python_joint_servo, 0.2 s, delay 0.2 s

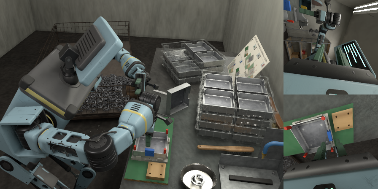R joints 135 22 -88 96 -80 95 -109, 512 -66 133, 0 -1 -100, 5 -100 1, 34. L joints -49 100 68 125 28 52 -36, 409 182 243, 4 -95 31, -2 31 95, 40. Torso joints 273. Base. Camera 662 -1001 989, -16 82 -54, 98 19 0
right.servo_j([2.355, 0.390, -1.543, 1.674, -1.404, 1.657, -1.894])
right.gripper.move(0.034)
left.servo_j([-0.853, 1.753, 1.188, 2.185, 0.494, 0.899, -0.627])
left.gripper.move(0.040)
torso.move(0.273)
base.move(0.000, 0.000, 0.000)

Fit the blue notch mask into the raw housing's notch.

right.servo_j([2.424, 0.462, -1.477, 1.769, -1.319, 1.732, -1.850])
